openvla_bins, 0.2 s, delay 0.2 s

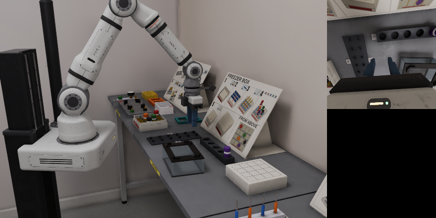R 121 56 1392, 2 96 29, 31 27 -91, 36. Base. Camera 1410, -3 -96 -28

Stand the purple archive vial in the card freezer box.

151 135 98 128 128 128 84 128 128 128
